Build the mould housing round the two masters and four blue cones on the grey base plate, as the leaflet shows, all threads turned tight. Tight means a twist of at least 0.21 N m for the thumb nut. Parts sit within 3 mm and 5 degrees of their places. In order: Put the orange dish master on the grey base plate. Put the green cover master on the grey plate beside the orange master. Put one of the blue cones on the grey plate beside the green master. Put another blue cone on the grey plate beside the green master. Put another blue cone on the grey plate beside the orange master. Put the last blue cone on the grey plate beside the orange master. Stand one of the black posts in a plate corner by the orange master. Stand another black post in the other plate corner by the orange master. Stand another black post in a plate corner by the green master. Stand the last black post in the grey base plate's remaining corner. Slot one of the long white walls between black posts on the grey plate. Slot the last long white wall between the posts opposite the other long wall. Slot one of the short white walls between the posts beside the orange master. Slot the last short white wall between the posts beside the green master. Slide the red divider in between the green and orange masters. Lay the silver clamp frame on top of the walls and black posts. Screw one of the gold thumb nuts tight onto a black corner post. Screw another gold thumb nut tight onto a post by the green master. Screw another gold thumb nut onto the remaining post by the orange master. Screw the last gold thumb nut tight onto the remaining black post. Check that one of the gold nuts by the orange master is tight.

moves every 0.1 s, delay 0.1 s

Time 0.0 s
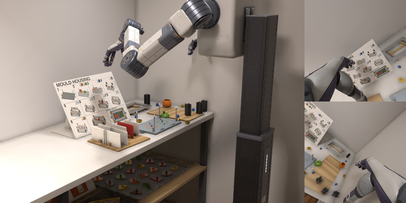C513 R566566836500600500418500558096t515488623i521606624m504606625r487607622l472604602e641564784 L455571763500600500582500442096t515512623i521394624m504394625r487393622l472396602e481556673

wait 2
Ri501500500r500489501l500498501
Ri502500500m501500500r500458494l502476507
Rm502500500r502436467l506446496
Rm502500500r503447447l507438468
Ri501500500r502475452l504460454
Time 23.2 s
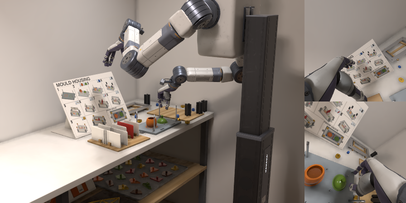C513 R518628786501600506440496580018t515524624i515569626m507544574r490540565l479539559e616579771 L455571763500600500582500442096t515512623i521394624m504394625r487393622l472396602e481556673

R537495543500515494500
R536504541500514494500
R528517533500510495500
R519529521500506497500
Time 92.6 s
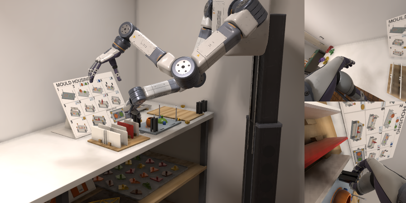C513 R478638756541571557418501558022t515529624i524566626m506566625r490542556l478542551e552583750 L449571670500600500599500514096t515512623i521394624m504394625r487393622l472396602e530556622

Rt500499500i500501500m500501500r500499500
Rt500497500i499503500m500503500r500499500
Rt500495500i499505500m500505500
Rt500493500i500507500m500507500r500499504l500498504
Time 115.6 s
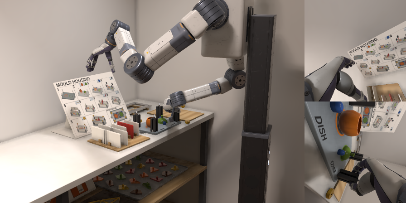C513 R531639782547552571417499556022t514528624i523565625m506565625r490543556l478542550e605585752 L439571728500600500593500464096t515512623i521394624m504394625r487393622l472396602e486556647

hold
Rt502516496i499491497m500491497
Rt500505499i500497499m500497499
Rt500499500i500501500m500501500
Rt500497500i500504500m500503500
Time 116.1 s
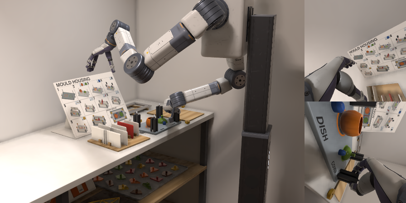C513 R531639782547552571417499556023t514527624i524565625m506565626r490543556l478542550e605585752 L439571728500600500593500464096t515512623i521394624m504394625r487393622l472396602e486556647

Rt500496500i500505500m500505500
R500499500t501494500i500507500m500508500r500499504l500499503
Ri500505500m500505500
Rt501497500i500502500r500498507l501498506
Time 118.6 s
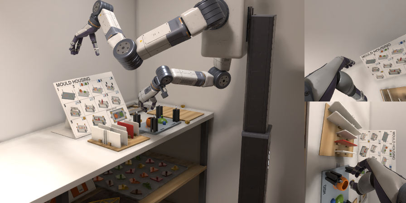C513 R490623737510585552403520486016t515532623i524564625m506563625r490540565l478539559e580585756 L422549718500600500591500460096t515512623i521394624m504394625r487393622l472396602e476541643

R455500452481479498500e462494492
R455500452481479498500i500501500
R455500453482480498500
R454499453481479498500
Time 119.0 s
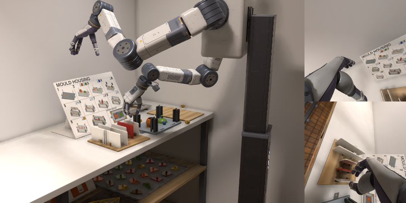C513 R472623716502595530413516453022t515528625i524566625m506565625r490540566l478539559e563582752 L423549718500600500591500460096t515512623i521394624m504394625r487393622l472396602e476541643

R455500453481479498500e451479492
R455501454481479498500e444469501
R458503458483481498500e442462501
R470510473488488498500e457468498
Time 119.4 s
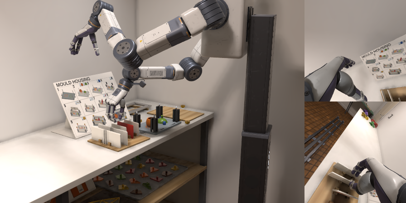C513 R454623696500600506432504427022t515528625i524566625m506565625r490540566l478539559e541570750 L422549718500600500591500460096t515512623i521394624m504394625r487393622l472396602e476541643

R484517486493494499500e476481495
R495514496e492493497
Re499498499
hold
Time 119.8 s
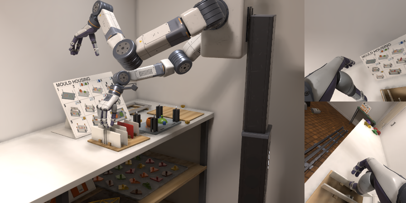C513 R449628692500600500436501423022t515528625i524566625m506565625r490540566l478539559e534564748 L422549718500600500591500460096t515512623i521394624m504394625r487393622l472396602e476541643

hold
hold
hold
R500501500
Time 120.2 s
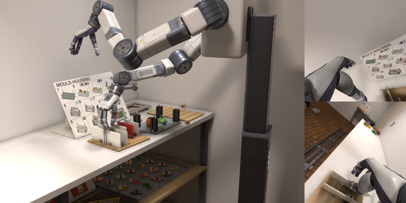C513 R449628692500600500436500423022t515528625i524566625m506565625r490540566l478539559e534564748 L422549718500600500591500460096t515512623i521394624m504394625r487393622l472396602e476541643

R500501499 L499500500
hold
L500500500
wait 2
R500511502e498498501
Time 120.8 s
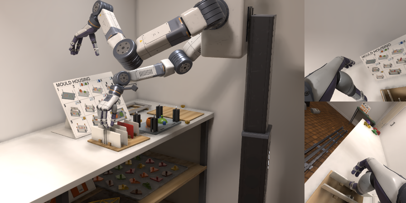C513 R449628692500600500436500423022t515528625i524566625m506565625r490540566l478539559e534564748 L422549718500600500591500460096t515512623i521394624m504394625r487393622l472396602e476541643

R501521503e496497500
R501524503e495496498
R500520501t500506500i500495500m500495500e495495497
R500512500e496496498
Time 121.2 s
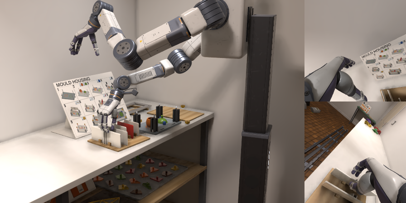C513 R450636693501600500436500423022t515528625i524566625m506565625r490540566l478539559e532563747 L422549718500600500591500460096t515512623i521394624m504394625r487393622l472396602e476542643

R500505500t500506500i500495500e497497500
Rt500506500i500495500m500495500e499498501 L500500500
Rt500505500i500495500m500495500
Rt500505500i500495500m500495500
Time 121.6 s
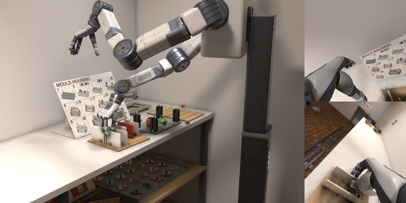C513 R449638693500600500436500423008t515536625i524559626m506559625r490540566l478539559e531562747 L422549718500600500591500460096t515512623i521394624m504394625r487393622l472396602e476541643

Rt500506500i500494500m500495500
Rt500502500i500494500m500495500
Rt500506498i499498499m500498499
Rt501515494i498495497m500495497r500500498l501500498
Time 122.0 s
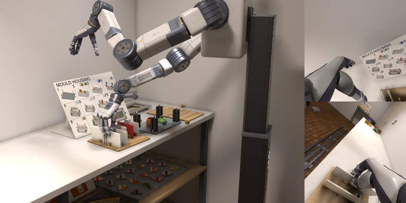C513 R449638693500600500436500423002t515537626i525554626m506554626r490540566l478539559e531562747 L422549718500600500591500460096t515512623i521394624m504394625r487393622l472396602e476541643

Rt502524490i497492496m500493495r500500497
Rt503525489i497489495m499490494l501500497
Rt502523490m499489494r500500497
Ri498488495r500500497l501500498
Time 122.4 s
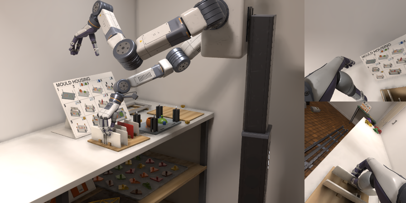C513 R449638693500600500436500423000t515541624i523555625m506555625r490540563l479539557e531562747 L422549718500600500591500460096t515512623i521394624m504394625r487393622l472396602e476541643

Rl500500498
Rr500500497l500500498
R501499500
Rr500501497l500501498
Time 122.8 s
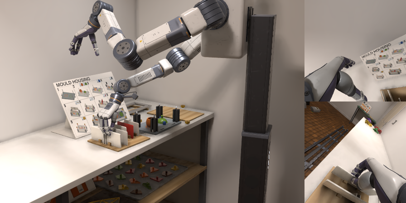C513 R449638693500600500436500423000t515541624i524555625m506555625r490540560l479539555e531562747 L422549718500600500591500460096t515512623i521394624m504394625r487393622l472396602e476541643

hold
R500500500
Rt503523490r499501498l500501498
R499492500e498497507
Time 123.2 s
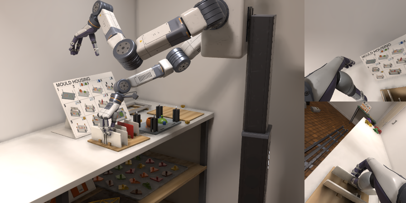C513 R450638693500600500436500423000t515541624i524555625m506555625r490541558l479541552e531562748 L422549718500600500591500460096t515512623i521394624m504394625r487393622l472396602e476541643

R499479500e495491519
R500465501e491483529
R501455500r500502499e491481530
R501451500e493483525
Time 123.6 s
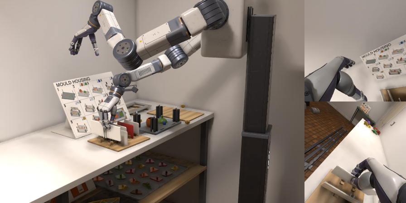C513 R450625693500600500436500423000t515541624i524555625m506555625r490542556l478541551e529557757 L422549718500600500591500460096t515512623i521394624m504394625r487393622l472396602e476541643

R500449499e494484521
R502450503500502500500
R508454509500505500500
R519467519500512500500
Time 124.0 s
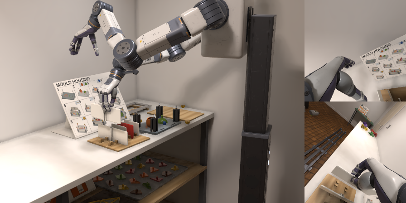C513 R451605694500600500433500426000t515541624i524555625m506555625r490543556l478541551e527551767 L422549718500600500591500460096t515512623i521394624m504394625r487393622l472396602e476541643

R531483530500521499500e529512536
R539495539499526499500e541521535
R541499541499527500500e545520533
R542501541500528500500
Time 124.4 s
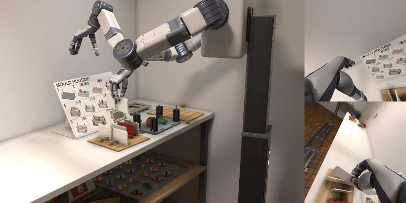C513 R466600709500600499412499452000t515541624i524555625m506555625r490543556l478541551e543557782 L422549718500600500591500460096t515512623i521394624m504394625r487393622l472396602e476541643

R541501540501528499500
R541501541501528499500
R541501541500527499500
R542502541500528499500
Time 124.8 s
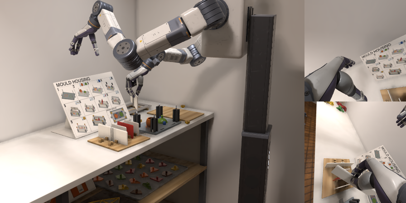C513 R483600726499600499401499490000t515541624i524555625m506555625r490543556l478541551e561563792 L422549718500600500591500460096t515512623i521394624m504394625r487393622l472396602e476541642

R542501542500528499500e542503516
R541501541501528499500e541500515
R541502541501528499500e540498513
R540503540501528499500e540497511
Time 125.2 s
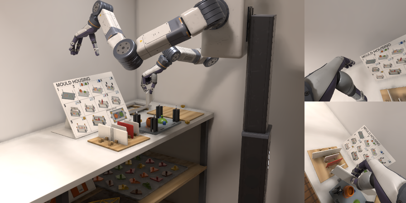C513 R500600743499600499405499530000t515541624i524555625m506555625r490543556l478541551e579563798 L422549718500600500591500460096t515512623i521394624m504394625r487393622l472396602e476541642

R539506539501528499500e538497509
R532516531500522499500e532497505
R520531519500512499500e524500501
R509538510e515502497
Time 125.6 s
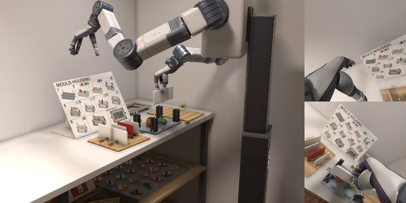C513 R513606756499600499418500557000t515541624i524555625m506555625r490543556l478541551e593562801 L422549718500600500591500460096t515512623i521394624m504394625r487393622l472396602e476541643

R503535503501501499500t504522490l500501500e508504495
R501524501
R500511499
hold
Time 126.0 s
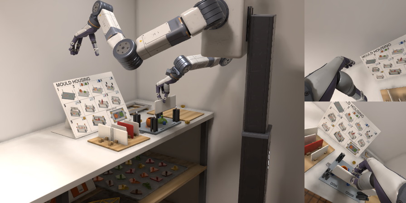C513 R513617756500600500418500558000t516541624i524555625m507555625r490543556l478542551e595563799 L422549718500600500591500460096t515512623i521394624m504394625r487393622l472396602e476541642

hold
hold
R500501500502500499500
R500503499506501499500
R499505498507501499500
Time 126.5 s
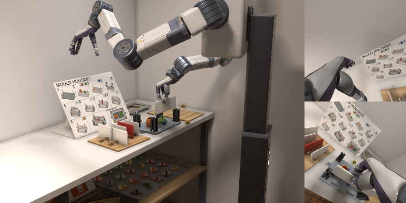C513 R513617756501600502418499558000t516541624i524555625m507555625r490543556l478542551e594564798 L422549718500600500591500460096t515512623i521394624m504394625r487393622l472396602e476541643

R500506499505500499500
R500506500502500499500
R500505500
R500505500
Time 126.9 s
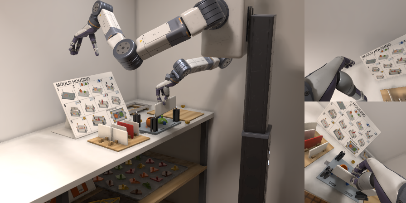C513 R513619756502600508419497558000t516541624i524555625m507555625r490543556l478542551e593566796 L422549718500600500591500460096t515512623i521394624m504394625r487393622l472396602e476541642

R499504498
hold
R499502499499500501500
R500504501498500501500
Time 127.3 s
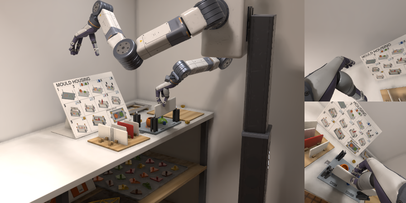C513 R513621756502600508419497558000t516541624i524555625m507555625r490543556l478542551e593566795 L422549718500600500591500460096t515512623i521394624m504394625r487393622l472396602e476541642

R501505501498500502500
R502505502498500502500
R502505502
R501505502499500500500
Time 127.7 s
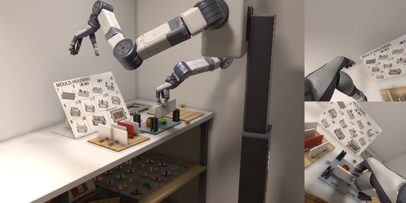C513 R513623756499600505419497558000t516541624i524555625m507555625r490543556l478542551e595566796 L422549718500600500591500460096t515512623i521394624m504394625r487393622l472396602e476541642

hold
R500501500
hold
hold
R501512500
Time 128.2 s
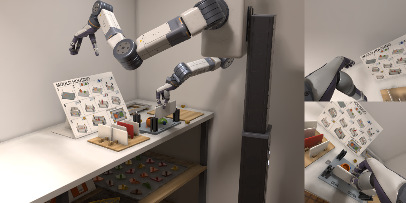C513 R513624756499600504419497558000t516541624i524555625m507555625r490543556l478542551e596566796 L422549718500600500591500460096t515512623i521394624m504394625r487393622l472396602e476541642

R501523501
R501527501
R500523501e499504496
R501519500e499503498
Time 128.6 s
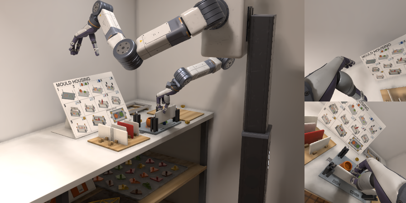C513 R514633757500600504419497558000t516541624i524555625m507555625r490543556l478542551e596568794 L422549718500600500591500460096t515512623i521394624m504394625r487393622l472396602e476541643

R501513501
hold
hold
R500500500
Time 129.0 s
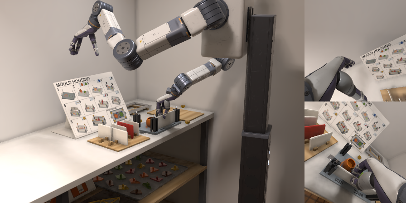C513 R514637757499600504419497558000t516541624i524555625m507555625r490543556l478542551e596568794 L422549718500600500591500460096t515512623i521394624m504394625r487393622l472396602e476541643

hold
Rt502516494i498491497m499491496
Rt501506498i499497499m500497499
R500499500t500499500i500501500m500501500
Rt500497500i500503500m500503500
Rt500495500i500505500m500505500
Rt500493500i500506500m500506500r500498504l501498503
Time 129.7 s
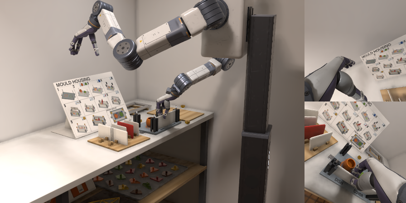C513 R514637757499600504419497558004t516538624i524557626m507557625r490543556l478542551e596568794 L422549718500600500591500460096t515512623i521394624m504394625r487393622l472396602e476541643

Rt499495500i499504500m500503500r500499503l500499503
Rr500498507l500499504
Rr500499504l500499502
R500498500l501498504
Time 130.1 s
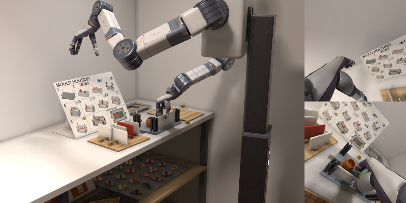C513 R514637757499600504419497558014t515532624i524562626m507561625r490541561l478541555e596568794 L422549718500600500591500460096t515512623i521394624m504394625r487393622l472396602e476541643

R500489500r500500502
R500479500r500500502l501499504
R500476500r500500502l500500502
R500479500r500500502
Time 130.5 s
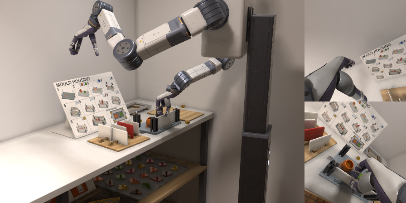C513 R514631757499600504419497558014t515532624i523562626m507561625r490541564l479539559e596567795 L422549718500600500591500460096t515512623i521394624m504394625r487393622l472396602e476541643

R500487500
Rr500499501
Rr500499501
hold
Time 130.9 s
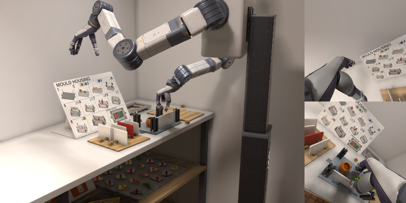C513 R514627757499600504419497558014t515532624i523562626m507561625r490540566l478539559e596566796 L422549718500600500591500460096t515512623i521394624m504394625r487393622l472396602e476541643

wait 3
Re510507490
Re518513482
Re520514478
Re519514477
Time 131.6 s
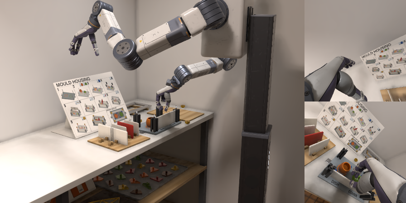C513 R514627757500600504419497558014t515532624i523562626m507561625r490540566l478539559e602570790 L422549718500600500591500460096t515512623i521394624m504394625r487393622l472396602e476541643

Re516511479
hold
hold
hold
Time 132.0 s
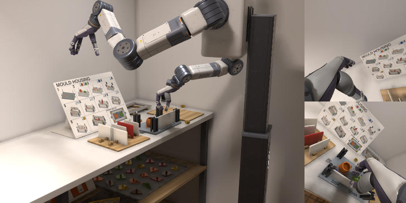C513 R514627757500600504419497558014t515532624i523562626m507561625r490540566l478539559e606573785 L422549718500600500591500460096t515512623i521394624m504394625r487393622l472396602e476541642

R499487499t500495500i500504500m500505500
R495475497500498500500
R483474488500490500500t500496500m500504500
R469481479500480500500
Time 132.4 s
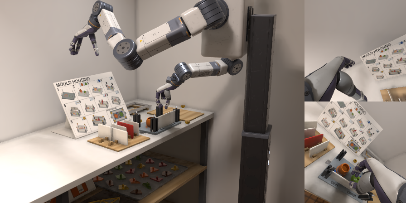C513 R513621756499600504417497556022t515528624i523565626m507565625r490540566l478539559e603573786 L422549718500600500591500460096t515512623i521394624m504394625r487393622l472396602e476541642

R457490470499472500500
R451497466499468499500
R449500465499467499500
R448500464499467500500e445493502
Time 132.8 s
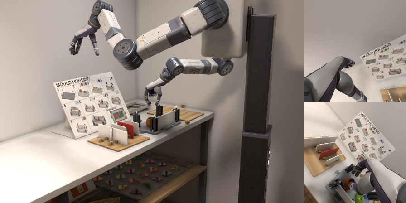C513 R495617743499600503402498519023t515528624i523566626m507566625r490540566l478539559e584573786 L422549718500600500591500460096t515512623i521394624m504394625r487393622l472396602e476541643

R449500464499467500500
R448499464499467500500
R448499464498467500500
R448500464498467500500
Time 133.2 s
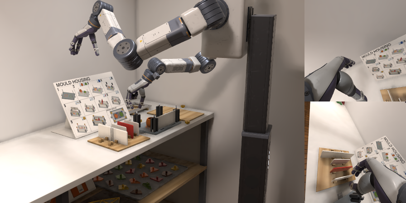C513 R473617728499600502404499472023t515528624i523566626m507566625r490540566l478539559e560568784 L422549718500600500591500460096t515512623i521394624m504394625r487393622l472396602e476541643

R448500464498467500500
R450502465499468500500
R459510472499474501500
R470519479499481501500
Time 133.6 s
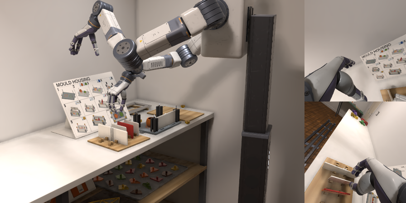C513 R453618714499600500426500432023t515528624i523566626m507566625r490540566l478539559e536558773 L422549718500600500591500460096t515512623i521394624m504394625r487393622l472396602e476541643

R485526489499490500500
R495524496
R500516501
R500506501
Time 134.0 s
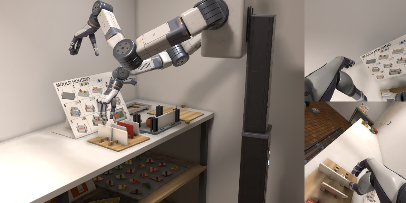C513 R447627709499600499436499423023t515528624i523566626m507566625r490540566l478539559e532558764 L422549718500600500591500460096t515512623i521394624m504394625r487393622l472396602e476541643

R500501500
hold
R500502500
R500511499
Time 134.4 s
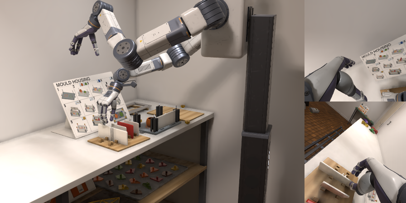C513 R447628710499600499436499423023t515528624i523566626m507566625r490540566l478539559e532558763 L422549718500600500591500460096t515512623i521394624m504394625r487393622l472396602e476541643

R500520499
R501523499501500499500
R500520500t500506500i500495500m500495500
R499512499
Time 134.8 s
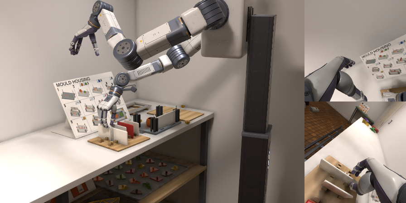C513 R447635709500600500436500423023t515528624i523566626m507566625r490540566l478539559e532560758 L422549718500600500591500460096t515512623i521394624m504394625r487393622l472396602e476541643

R500506500i500494500m500495500
Rt500505500i500494500m500495500
Rt500504500i500494500m500495500
Rt500504500i500494500m500495500
